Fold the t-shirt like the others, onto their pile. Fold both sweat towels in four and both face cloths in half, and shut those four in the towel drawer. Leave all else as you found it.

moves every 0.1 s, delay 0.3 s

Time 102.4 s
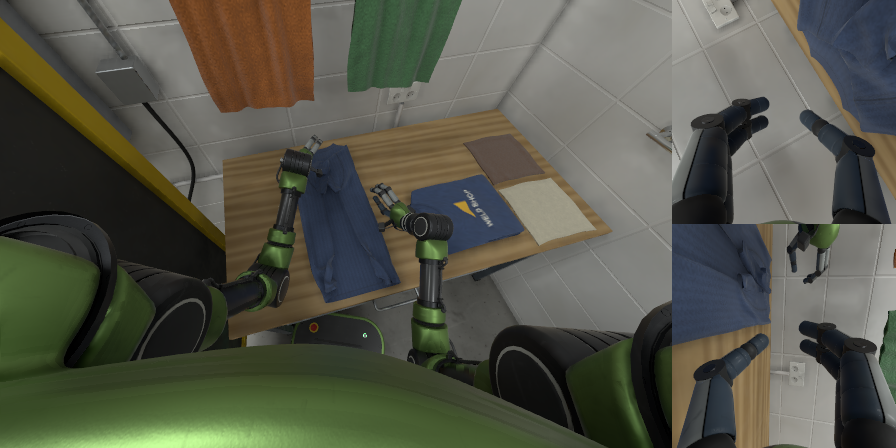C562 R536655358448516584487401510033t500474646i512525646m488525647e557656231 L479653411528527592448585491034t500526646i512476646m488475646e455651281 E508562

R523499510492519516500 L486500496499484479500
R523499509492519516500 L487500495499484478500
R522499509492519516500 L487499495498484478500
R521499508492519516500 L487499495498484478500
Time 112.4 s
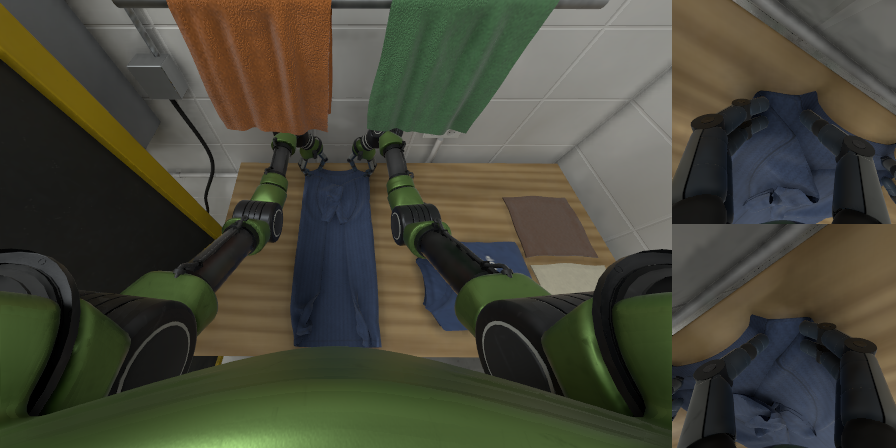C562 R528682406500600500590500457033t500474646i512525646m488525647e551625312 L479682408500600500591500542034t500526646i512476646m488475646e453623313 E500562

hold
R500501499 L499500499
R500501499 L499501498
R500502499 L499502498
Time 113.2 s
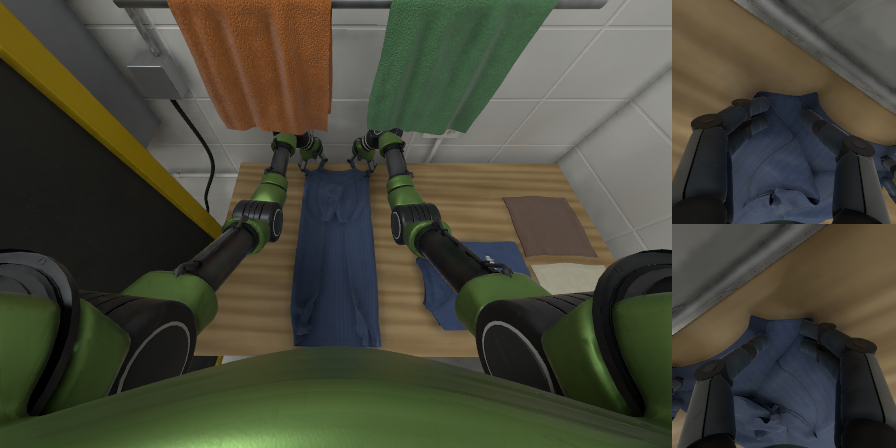C562 R527682407500600500590500457033t500474646i512525646m488525647e551625312 L478682408500600500591500542034t500526646i512476646m488475646e453623314 E500562

R500503498 Li500499501
Lm500499501
R500502499 L500501499
L500502499
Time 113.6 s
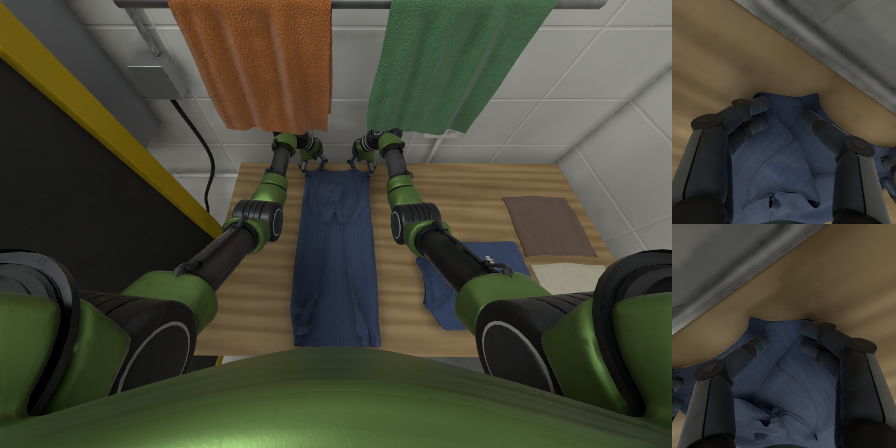C562 R527683407500600500590500457033t500474646i512525646m488525646e551625313 L478683408500600500591500542034t500526646i512476646m488475646e453623314 E500562

hold
hold
Rt500503500i500497501m500498501 Lt500497500i500503500m500503500
R499502499t500505500i500496500m500496500 L501502499t500495500i500505500m500505500
R498502499t500505500i500495500 L502502500t500495500
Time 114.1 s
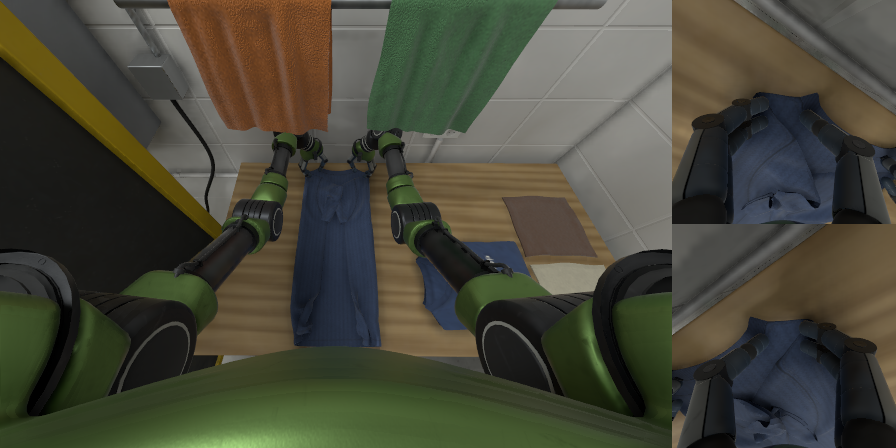C562 R527684407500600500590500457033t500474646i512525646m488525646e551624313 L479683409500600500591500542034t500526646i512476647m488475647e454623315 E500562

R497502500t500505500i500494500m500495500 Lt500495500i500505500m500505500
R497502500t500505500i500495500 L503501500t500495500i500505500m500504500
R497502500t500505500i500495500m500496500 L503501500t500495500i500505500m500504500
R497502500t500505500i500495500m500496501 L504501500t500495500i500505500m500504500
R496502500t500505500i500495500 L504501500t500495500i500505500m500504500
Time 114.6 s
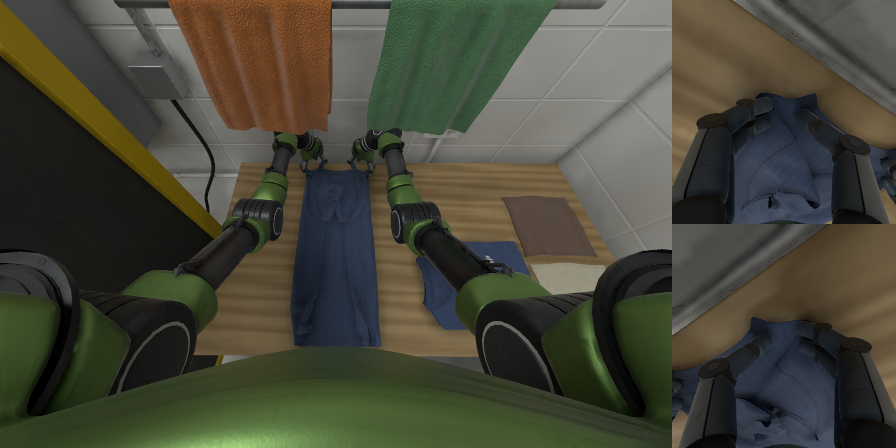C562 R527684407500600500590500457025t500479646i512520647m488522646e550624314 L479683409500600500591500542025t500522646i512480646m488479646e454622315 E500562

R496502500t500506500i500495500m500496501 L504502500t500495500i500505500m500504501
R496502500t500506500i500495500m500495500 L504502500t500495500i500505500m500504501
R497503500t500506500i500495500m500494500 L504502500t500494500i500505500m500504500
R497503500t500506500i500495500m500494500 L504502500t500494500i500505500m500505500
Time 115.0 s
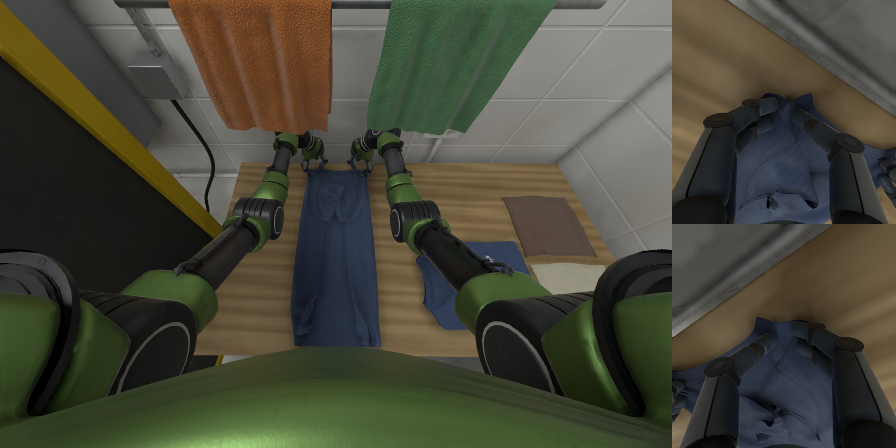C562 R526683408500600500590500457016t500484646i512514647m488519647e550623314 L480683409500600500591500542015t500516646i512485646m488483646e454622316 E500562

R497502500t500506500i500494500m500495500 Lt500494500i500505500m500505500
Rt500506500i500494500m500495500 L503502500t500494499i500505500
Rt500506499i500494500m500495500 Lt500494499i500505500m500505500
R499502499t500506499i500494499m500495500 Lt500493499i500506500m500505500
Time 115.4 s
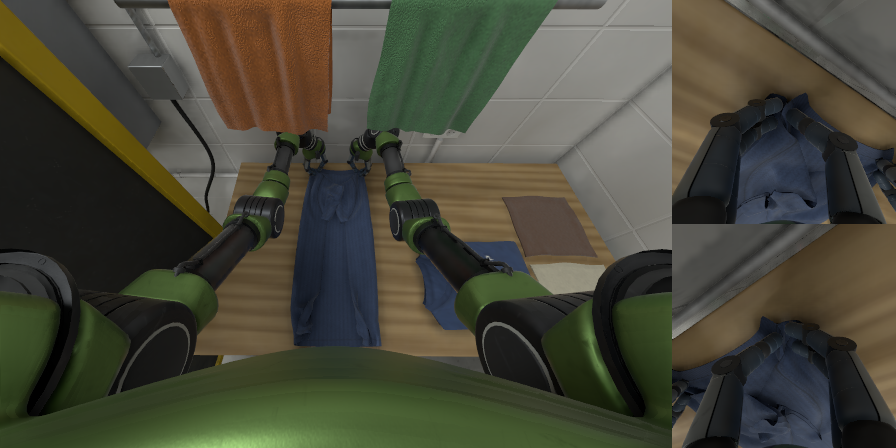C562 R525683409500600500590500457003t500491646i512508647m488514647e549623315 L481683410500600500591500542003t500510646i512491647m488487646e455621316 E500562

Ri500495499m500495500 Lt500498499i500507499m500505500
Rm500494500 Lt500493497i500506497m500505498
Rm500494500 Lt500480489i500517492m500515493
Rt500508497i500493497m500495498 Lt500469480i500524486m500523488
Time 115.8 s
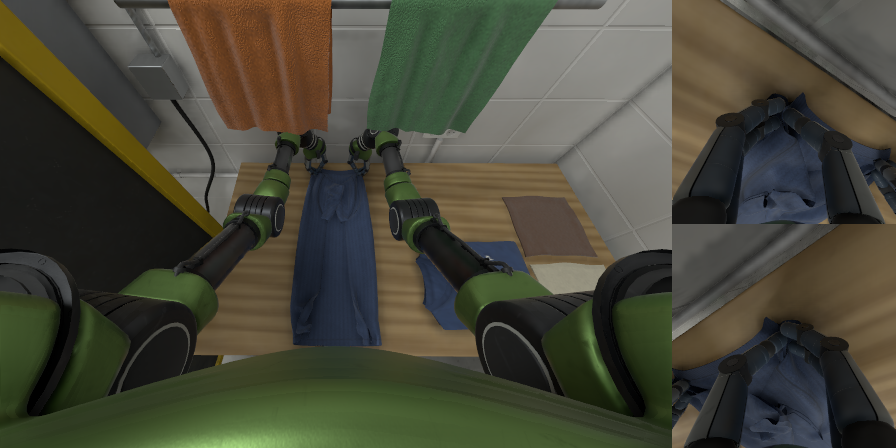C562 R525683409500600500590500457000t500495646i512505648m488511647e549622315 L481683410500600500591500542000t500507647i512493648m488489647e455621317 E500562

Rt500520489i500483492m500487494 Lt500466476i500528483m500525486
Rt500530480i500474485m500478488 Lt500467477
Rt500532476i500472482m500476486 L500501498i500527484
Rt500529478i500473483
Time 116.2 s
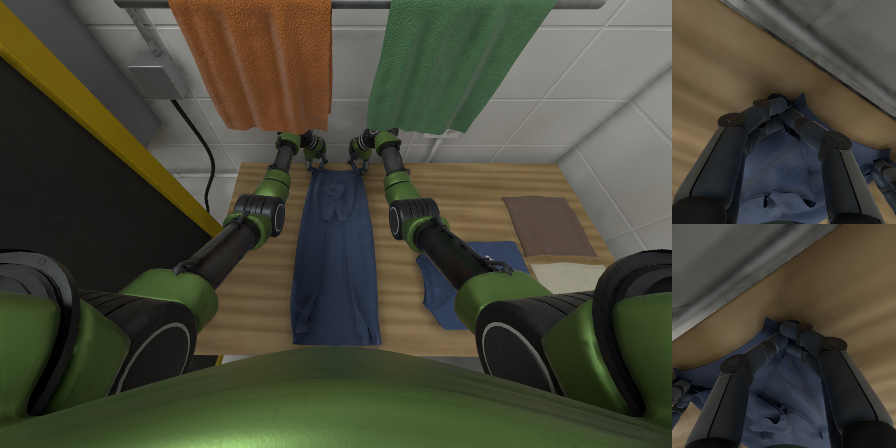C562 R524683409500600500590500457000t500497646i512504648m488508647e549622315 L482683410500600500591500542000t500506646i512495647m488493646e455621317 E500562

Rm500479488
Rt500520484i500483489m500483490
Rt500517487i500486491m500486492
hold
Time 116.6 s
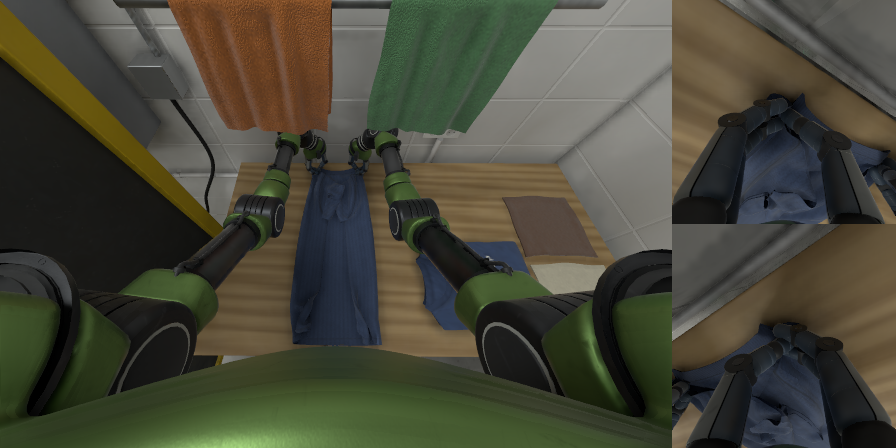C562 R524684408500600500590500457000t500509639i512492642m488499642e549623314 L482683410500600500591500542000t500505645i512495647m488493645e455621316 E500562

hold
R500495495505500500500 L500497493505500500500
R501490490512500500500 L499492487512500500500
R501485484518500500500 L499487480518500500500
R501480479521500500500 L499482476521500500500
R501478476522500500500 L500479473522500500500
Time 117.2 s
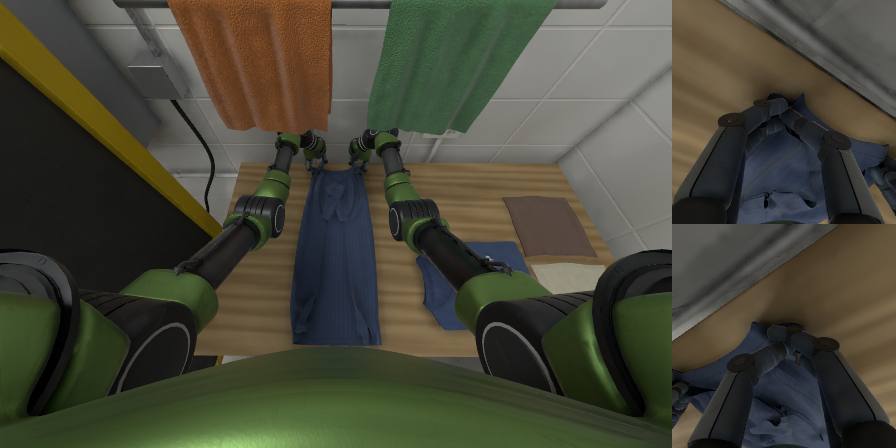C562 R525684408500600501590500457000t500510639i512492641m488499642e549623314 L482683409500600501591499542000t500505645i512495647m488493645e455622315 E500562

R501477475522500500500 L500478472522500500500
R501477474522500500500 L499477472522500500500
R500476472523500500500t500485507i500512506m500510505 L499476471523500500500
R500475470523500500500 L499474471523500500500
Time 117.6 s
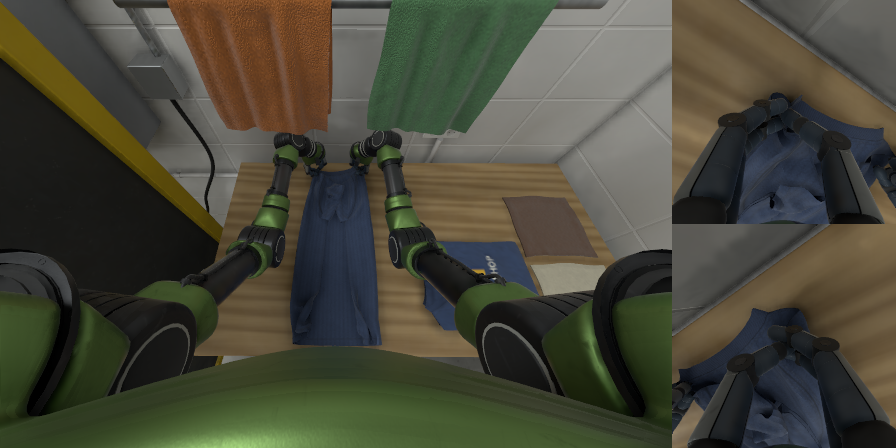C562 R525678403500597524590510458000t500510639i512492641m488499642e551640295 L481678403500597524591490540000t500505645i512495647m488493645e453640295 E500562

R500474469523500500500i500511505 L500474470523500500500
R500474469521500500500t500489504 L500473470522500500500
R500474470520500500500t500489504i500510504m500509504 L500473470520500500500
R500474471519500500500t500488504 L500473470519500500500i500526485
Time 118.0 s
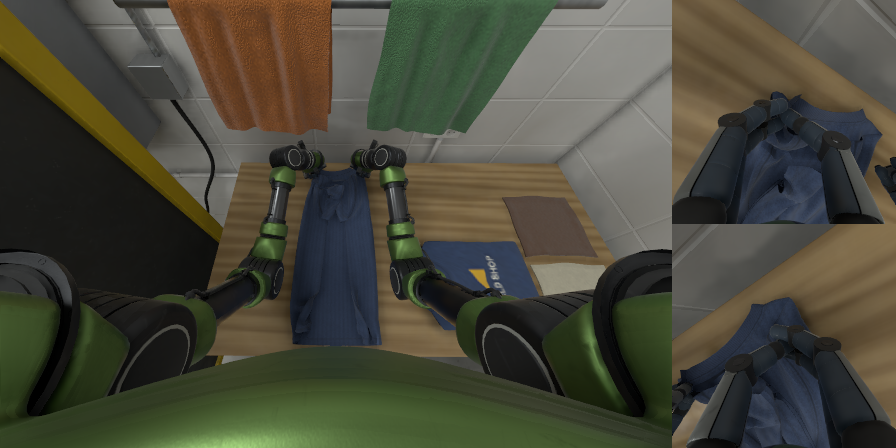C562 R525671396500590544590519462000t500506641i512495643m488500643e551648282 L481672396500590544591481537000t500505645i512495647m488494645e452647282 E500562

R500473471518500500500t500490503i500509503m500508503 L500473470518500500500
R500473470518500500500t500489504i500510504m500509504 L500473469518500500500
R500472469518500500500t500490504 L500472469518500500500
R500472469517500500500t500491504i500509505m500509504 L500472469517500500500
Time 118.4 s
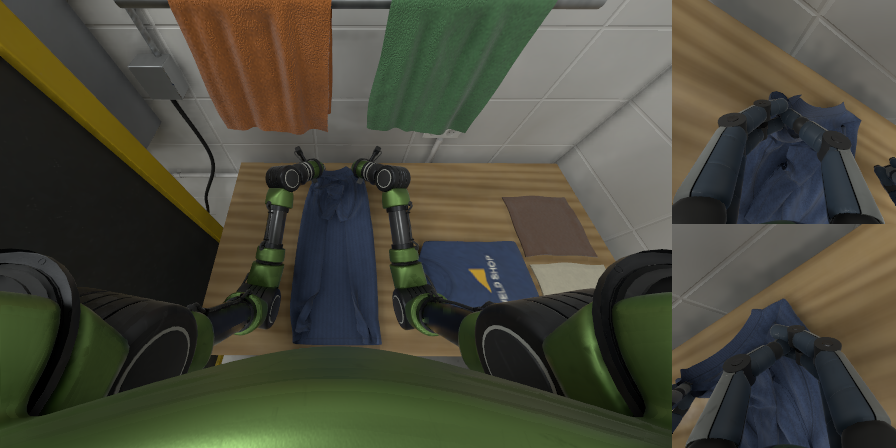C562 R525662387500576565590528467000t500505640i512494643m488500643e553654263 L481662387501576565591473532000t500505645i512495646m488494645e450654263 E500562

R500472470517500500500t500491503i500510505 L499472470517500500500
R500472470515500500500t500490503m500510504 L500472470515500500500
R500473470513500500500 L500472470513500500500
R500473470512500500500 L500472470512500500500
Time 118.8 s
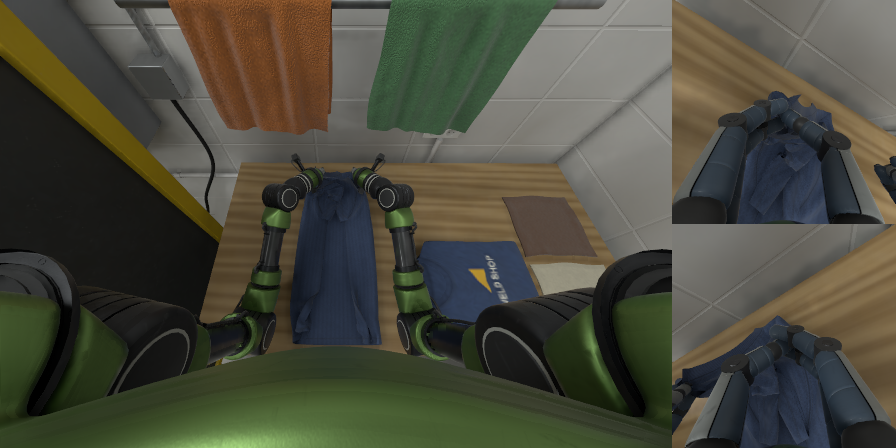C562 R525653378500563578590533473000t500505640i512494643m488500643e555656249 L481653378501563578591467526000t500505645i512496646m488494645e447656250 E500562

R500473471511500500500t500491503 L499473471511500500500
R500472471511500500500m500511505 L500473471511500500500
R500473471510500500500t500491503i500511506 L500473471510500500500
R500479478508500500500t500491503i500512506m500512505 L500479478508500500500
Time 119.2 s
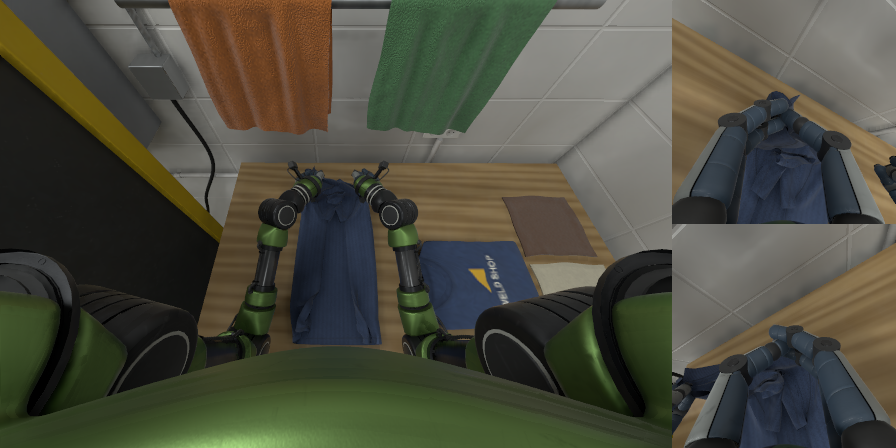C562 R525644369500551586590537478000t500504639i512493643m488500643e558656238 L481645369501551586591464521000t500505645i512496646m488494645e445656239 E500562

R500487486t500490503 L499486486
L500494494
hold
Rt500491503
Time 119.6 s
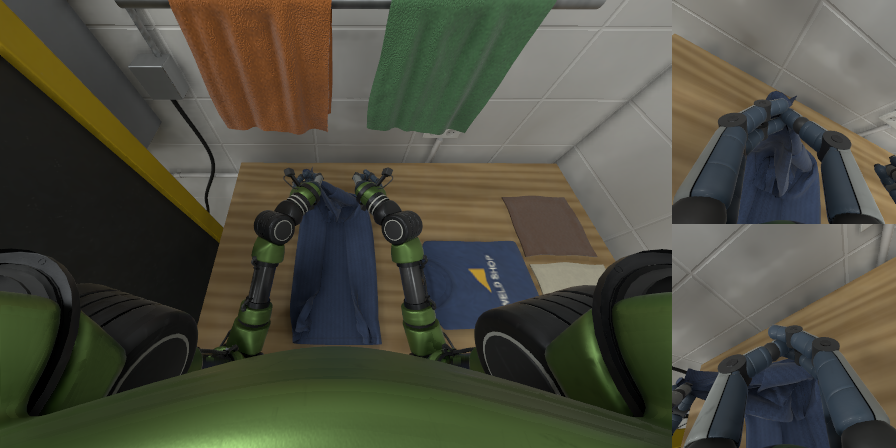C562 R525637362500542591590539482000t500503638i512492643m488499643e560655231 L481637362501542591591462517000t500505645i512496646m488494645e443655232 E500562

hold
hold
hold
hold
